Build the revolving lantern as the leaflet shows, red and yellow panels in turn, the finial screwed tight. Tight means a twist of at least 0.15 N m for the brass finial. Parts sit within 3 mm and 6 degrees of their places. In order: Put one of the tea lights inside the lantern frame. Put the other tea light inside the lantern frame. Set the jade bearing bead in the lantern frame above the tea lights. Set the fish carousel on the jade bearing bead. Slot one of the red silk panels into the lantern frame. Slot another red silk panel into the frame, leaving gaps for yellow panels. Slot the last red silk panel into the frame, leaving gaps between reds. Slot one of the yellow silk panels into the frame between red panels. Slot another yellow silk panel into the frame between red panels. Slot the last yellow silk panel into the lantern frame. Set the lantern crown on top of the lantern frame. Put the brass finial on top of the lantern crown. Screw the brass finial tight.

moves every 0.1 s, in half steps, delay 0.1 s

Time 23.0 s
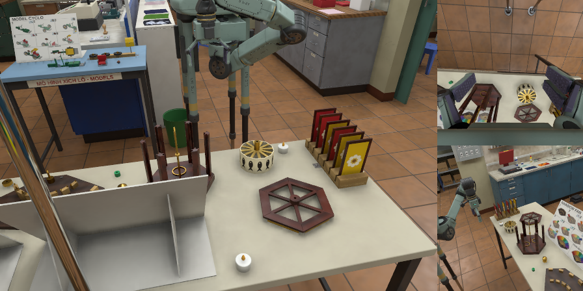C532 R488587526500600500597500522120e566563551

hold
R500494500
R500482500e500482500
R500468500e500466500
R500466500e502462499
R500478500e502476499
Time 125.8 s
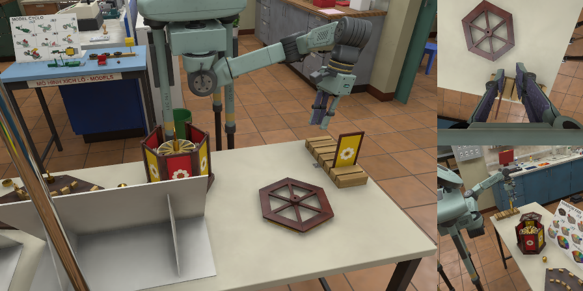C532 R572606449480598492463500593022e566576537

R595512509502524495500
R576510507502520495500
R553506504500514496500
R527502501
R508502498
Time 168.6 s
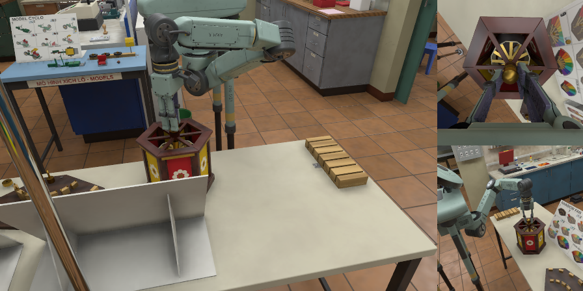C532 R464600444500600500469500405028e541558486

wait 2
R500500500500546500500
R500500500500592500500
R500500500501614502500e502568453
R500500500501614502500e500548467
R500500500500616500500e500522485
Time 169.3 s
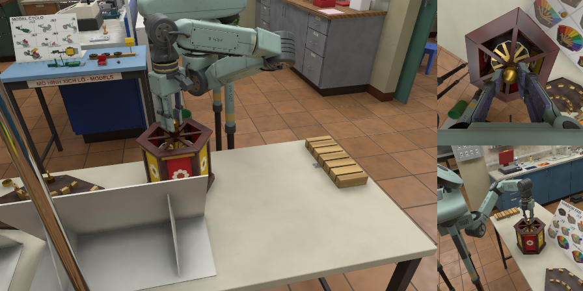C532 R464600444500600500426500433028e541566480

R500500500500616500500e499502498
R500500500500618500500e499496503
R500500500500618500500e499504498
R500500500500616500500e500506496
R500500500500616500500e500500500
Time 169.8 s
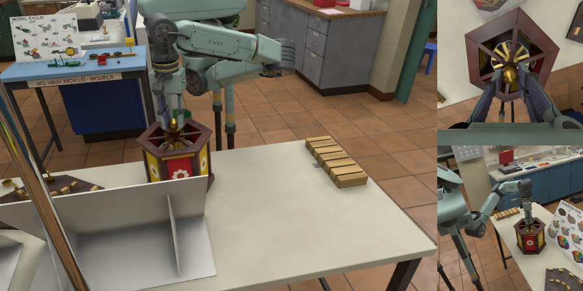C532 R464600444500600500408500539028e541569478

R500500500500618500500e499494503
R500500500500614500500e501498502
R500500500500614500500e500500500
R500500500500618500500e499502498
R500500500502616499500e498504496
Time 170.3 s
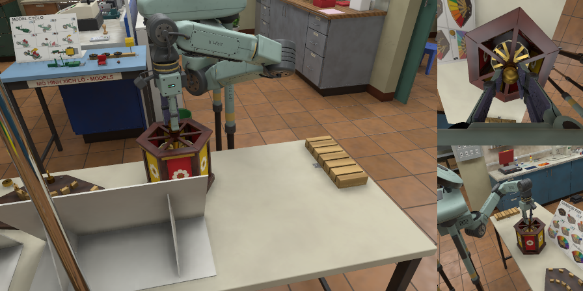C532 R464600444500600500477500597028e541569478

R500500500502616499500e499502498
R500498500500618500500e499496503
R500498500500614500500e501490506
R500498500500616500500e501502497
R500498500500616500500e501504497
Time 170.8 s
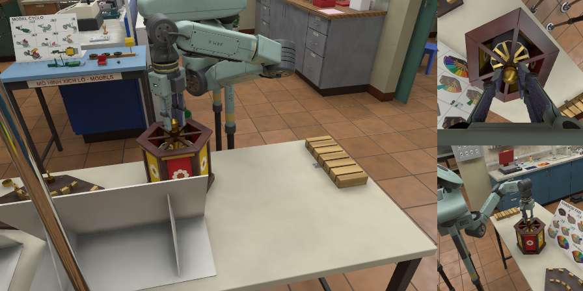C532 R463600444500600500579500562028e541569478

R500498500500616500500e500500500
R500498500500616500500e498498501
R500498500500618500500e500500500
R500498500500616500500e499502498
R500498500500614500500e498512492
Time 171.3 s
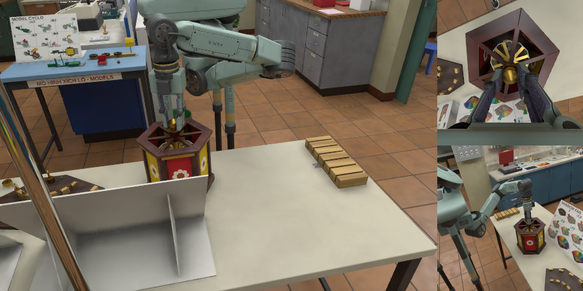C532 R463600444500600500596500473028e541569478

R500498500500608500510
R500498500500570500500
hold
hold
R500500500500500500500
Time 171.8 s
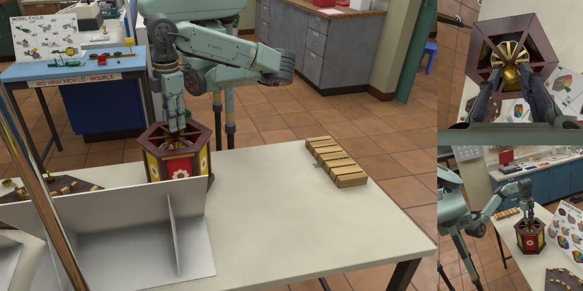C532 R463599444500600500555500417038e540574475

hold
hold
R500500500500454500500e504472518
R500500500500408500500
R501500502500388500500
R501500502500386500500e503438545
